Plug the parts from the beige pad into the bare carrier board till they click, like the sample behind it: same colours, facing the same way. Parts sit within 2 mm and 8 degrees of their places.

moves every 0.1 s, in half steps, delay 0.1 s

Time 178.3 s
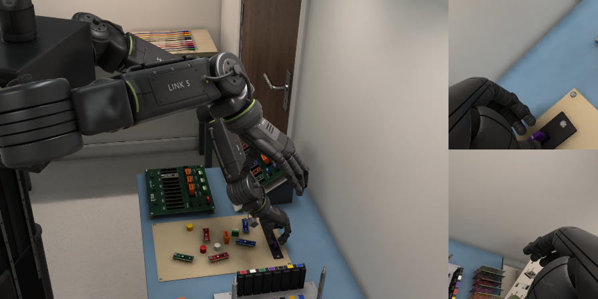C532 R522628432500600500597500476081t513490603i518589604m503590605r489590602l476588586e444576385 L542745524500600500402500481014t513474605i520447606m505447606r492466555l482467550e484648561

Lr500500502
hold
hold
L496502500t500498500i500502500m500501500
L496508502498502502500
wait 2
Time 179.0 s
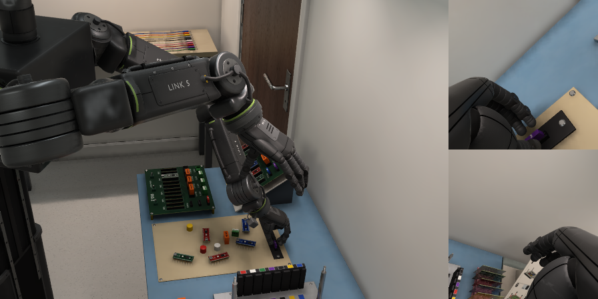C532 R522628432500600500597500476081t513490603i518589604m503590605r489590602l476588586e444576385 L541746524500600500402500481012t513473605i520448606m505448606r492466555l482467550e484648561

L496500500500500500500
hold
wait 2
Lt500495500i500506500m500506500
hold
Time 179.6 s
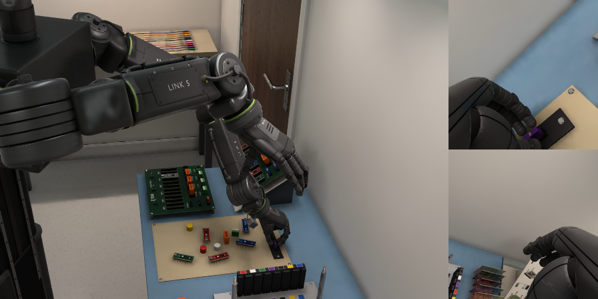C532 R522628432500600500597500476081t513490603i518589604m503590605r489590602l476588586e444576385 L541747524500600500402500482011t513472605i520449606m505448606r492466555l482467550e484649561

Lt500495500i500506500m500506500
Lt500495500i500506500m500506500
Lt500495498i499503498m500502498
Lt501491496i498504497m500503497r500500498l501500498
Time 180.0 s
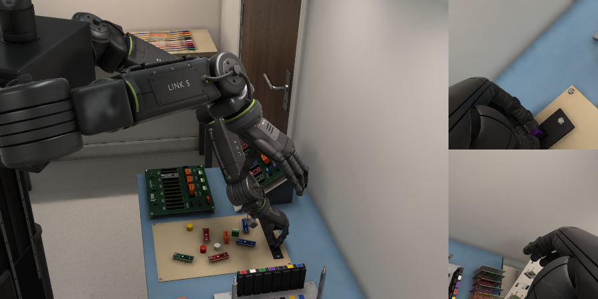C532 R522628432500600500597500476081t513490603i518589604m503590605r489590602l476588586e444576385 L541747524500600500402500482002t513469606i521454606m505454607r492466555l482467550e484649561

L498500500i498503498
Lt501489497i499505499m500505498r500500497
L500498500t501491498i499506499l500500498
L502498500i499507498r500500498l500500498
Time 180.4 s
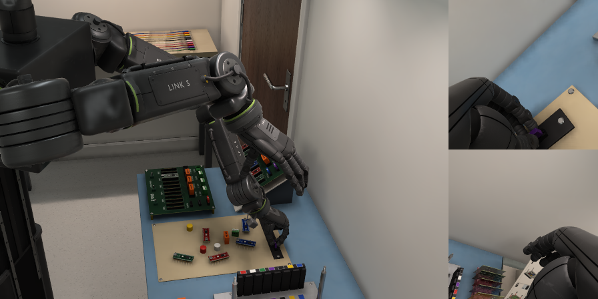C532 R522628432500600500597500476081t513490603i518589604m503590605r489590602l476588586e444576385 L541747524500600500402500482001t513467604i520453606m505453605r492466553l483467548e484649560

L502498500
Lr499500498l500500498
L500496500
L498492500t501490497r500500498l500499498
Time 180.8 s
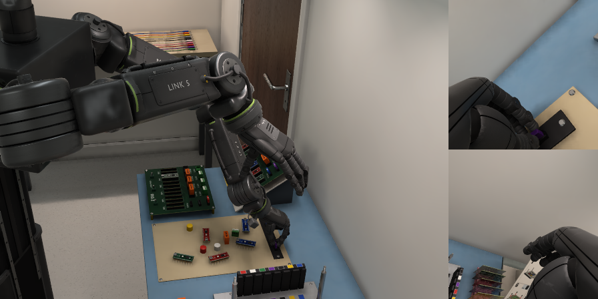C532 R522628432500600500597500476081t513490603i518589604m503590605r489590602l476588586e444576385 L542747524500600500402500482001t513468605i520455606m505454606r492466551l482467546e484649560

hold
hold
L498496500r500499499l500499499
hold
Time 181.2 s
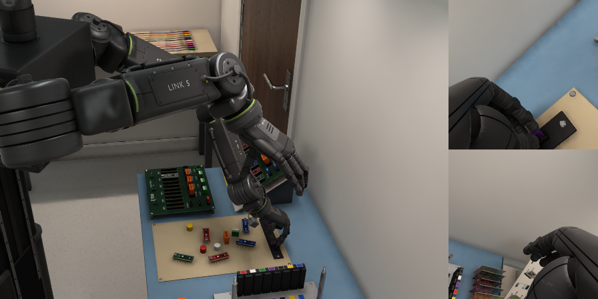C532 R522628432500600500597500476081t513490603i518589604m503590605r489590602l476588586e444576385 L542746524500600500402500482001t513468605i520455606m505454606r492466549l482466544e484648561

hold
L496476502e508482508
L492452506i499505498r499499499e509466527
L471428520e503450558
L446420541500498500500e487444585
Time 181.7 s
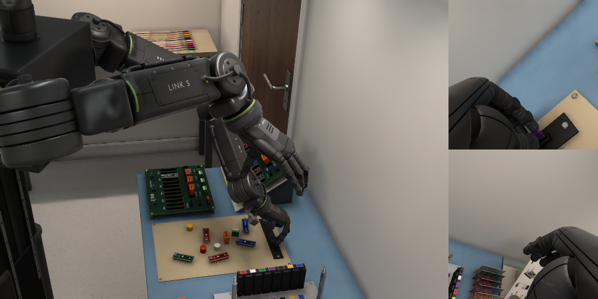C532 R522628432500600500597500476081t513490603i518589604m503590605r489590602l476588586e444576385 L541742524500600500402500482001t513468605i521455606m505454606r492465548l482465544e485644565

L416432564500496500500e470448603
L395452580e452458608
L381472590500496500500e440468603
L375486595e433472596
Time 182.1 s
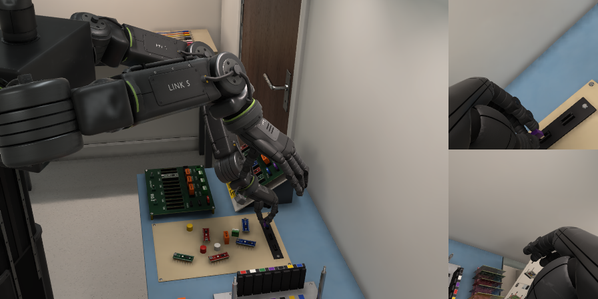C532 R522628432500600500597500476081t513490603i518589604m503590605r489590602l476588586e444576385 L529732534500600500402500480001t513468605i521455606m505454606r491465548l482465544e479636582

L373494595500496500500e427474588
L370498597e424476580
L371500597500496500500e422472574
L373504595e424472566
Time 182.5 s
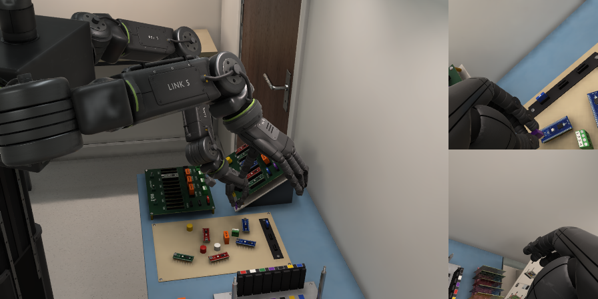C532 R522628432500600500597500476081t513490603i518589604m503590605r489590602l476588586e444576385 L509731549500600500402500478001t513468605i521455606m505454606r491465548l482465544e466632596

L383514588500496502500e435478551
L398528575e452490533
L427542552
L458548530
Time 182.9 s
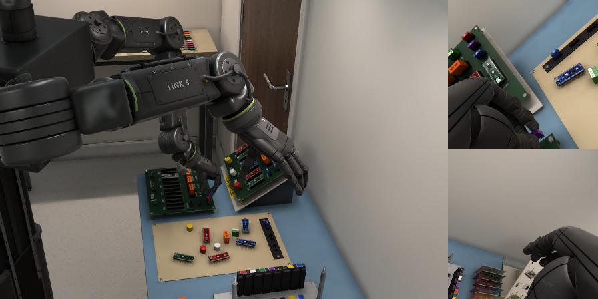C532 R522628432500600500597500476081t513490603i518589604m503590605r489590602l476588586e444576385 L491734563500600500403500476001t513468605i521455606m505454606r491465548l482465544e458630602

L481538511
L492522504t502490497
hold
hold
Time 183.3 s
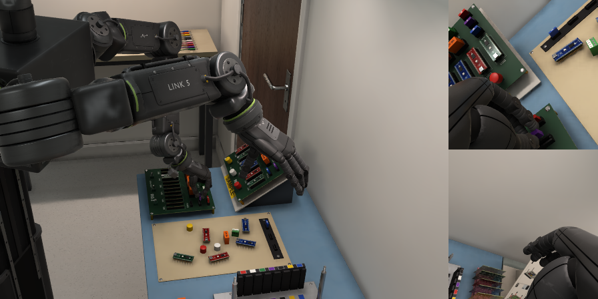C532 R522628432500600500597500476081t513490603i518589604m503590605r489590602l476588586e444576385 L488739566500600500403500476001t513468605i521455606m505454606r491465548l482465544e458633601

hold
hold
L500502498t502486495i498507498m499507497
L500504498t503483493i497509497m499509496
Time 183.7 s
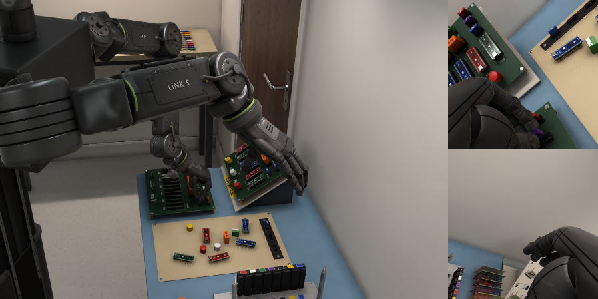C532 R522628432500600500597500476081t513490603i518589604m503590605r489590602l476588586e444576385 L488740566500600500403500476001t513468605i521454606m505454606r491465548l482465544e458633601

L500508498r500499499l500500499
L498508498
L498506498500498498500i498510496m500508496
hold
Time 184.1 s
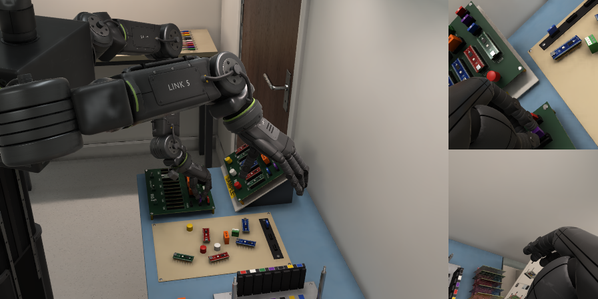C532 R522628432500600500597500476081t513490603i518589604m503590605r489590602l476588586e444576385 L488741566500600500403500476000t515466604i520454606m505455606r491464547l481465543e459634600

Lt500487495m500506497
L496502498500500500500t499485494
hold
hold
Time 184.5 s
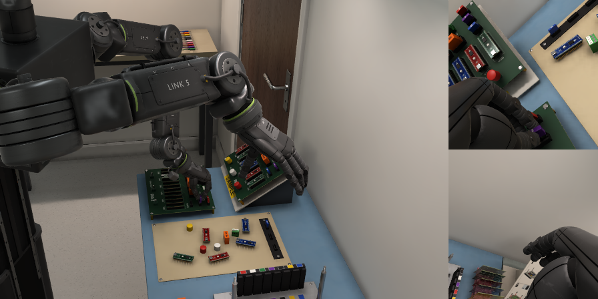C532 R522628432500600500597500476081t513490603i518589604m503590605r489590602l476588586e444576385 L488741566500600500403500475000t515466604i521454606m505455606r491464547l481465543e459634600

L498496498
L496492498m499508496
L494492498498498498500
L488492499498496496500t500490496i498508497m500506497
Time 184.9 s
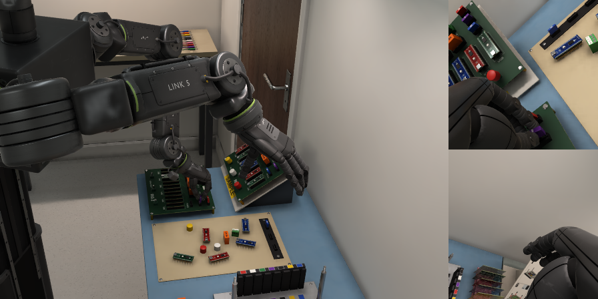C532 R522628432500600500597500476081t513490603i518589604m503590605r489590602l476588586e444576385 L488741566500600500403500476000t513466604i521455606m505454606r491464547l481465543e458634601

L478494499494492492500
L470496500495488488500
L466500500493486486500
L468502500495488486500
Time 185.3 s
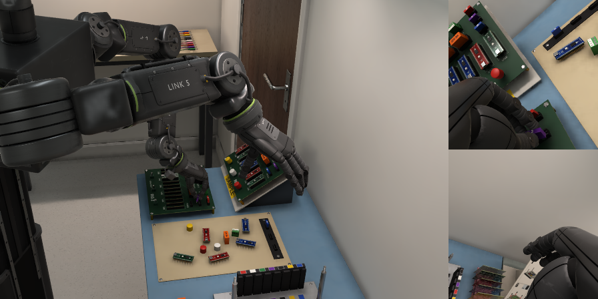C532 R522628432500600500597500476081t513490603i518589604m503590605r489590602l476588586e444576385 L485740566504600498404503472000t513466604i521455606m506454606r491464547l481465543e457634601

L474504499495492488500
L482504499496494492500
hold
hold
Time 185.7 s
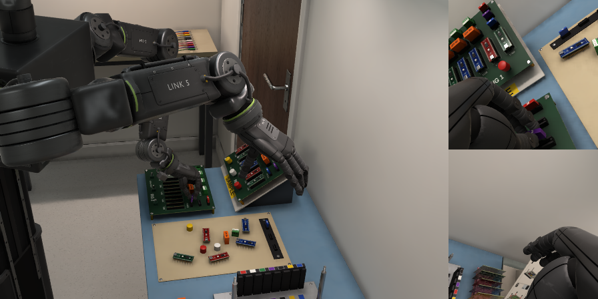C532 R522628432500600500597500476081t513490603i518589604m503590605r489590602l476588586e444576385 L481741566511599495406509467000t513466604i521455606m506454606r491464547l481465543e456637601

hold
hold
L496498498500486498500t501490497i498506498
L496498498500472498500t500491497i498505498
L496500496500462496500t500492498
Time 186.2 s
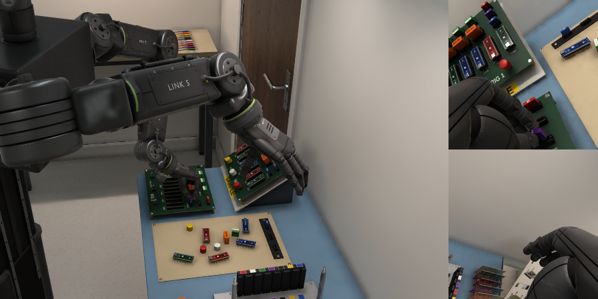C532 R522628432500600500597500476081t513490603i518589604m503590605r489590602l476588586e444576385 L481741566512599495408510463000t513466604i521455606m506454606r491464547l481465543e456638600

L494500496498460496500m499506497
L496502496500470498500r500500501l501500501
L496504500t501492497
L498506500m500505497
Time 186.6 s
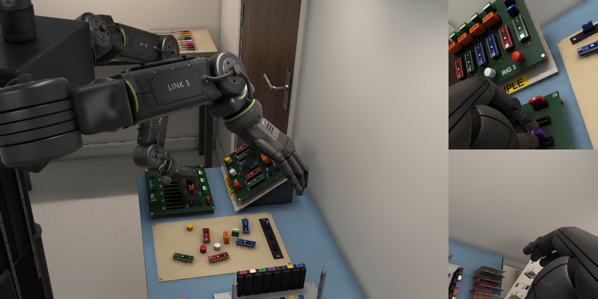C532 R522628432500600500597500476081t513490603i518589604m503590605r489590602l476588586e444576385 L481741565514599498417511445000t513467605i521455606m505454606r491464548l482465543e457641598

L498506500i499504499
L498504500
Lt501493498r500501501
Ll500500501
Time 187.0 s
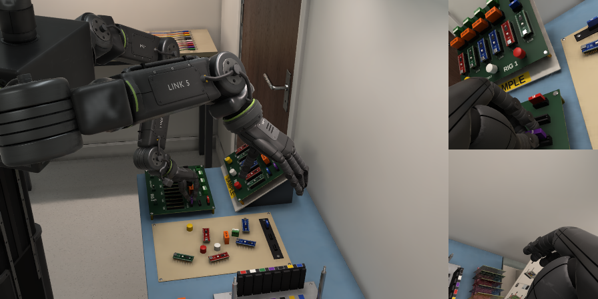C532 R522628432500600500597500476081t513490603i518589604m503590605r489590602l476588586e444576385 L481742565514599498418511444000t513467604i521455606m506454606r491464548l482465544e457642598

hold
hold
L498502500
L496504500
